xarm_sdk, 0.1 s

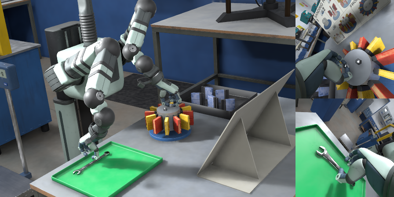R 355 -367 29, 1 1 -100, -100 4 -1, 15, tips 14 20 91, 14 59 91, 6 37 62, -8 34 55. L 457 6 104, 0 1 -100, -91 -41 0, 4, tips 14 -28 91, 15 -52 92, 6 -37 62, -9 -34 56. Base. Camera 1416 -1276 784, -60 71 -37, 79 61 -9
right.set_servo_cartesian([354.8, -366.5, 29.5, -179.3, 0.5, -92.3])
right.set_gripper_position(161)
right.move_thumb(13.5, 20.0, 90.9)
right.move_index(14.0, 58.9, 91.2)
right.move_middle(5.6, 36.8, 62.0)
right.move_ring(-8.2, 34.0, 55.5)
left.set_servo_cartesian([457.1, 5.7, 103.8, -179.7, 0.7, -66.1])
left.set_gripper_position(40)
left.move_thumb(14.2, -27.7, 90.8)
left.move_index(14.9, -51.5, 92.3)
left.move_middle(5.6, -36.7, 61.9)
left.move_ring(-8.7, -34.1, 55.6)
base.move(0.0, 0.0, 0.0)

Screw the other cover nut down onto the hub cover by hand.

right.set_servo_cartesian([354.7, -366.4, 29.6, -179.3, 0.4, -92.3])
right.set_gripper_position(155)
right.move_thumb(13.6, 20.1, 90.9)
right.move_index(14.0, 59.1, 91.0)
right.move_middle(5.6, 36.9, 62.1)
right.move_ring(-8.2, 34.1, 54.7)
left.set_servo_cartesian([457.0, 6.5, 104.2, -179.9, 0.2, -84.6])
left.set_gripper_position(18)
left.move_thumb(15.2, -28.7, 89.8)
left.move_index(15.9, -46.5, 90.3)
left.move_middle(5.6, -36.7, 62.0)
left.move_ring(-8.7, -34.2, 55.3)
base.move(0.1, 0.0, 0.0)
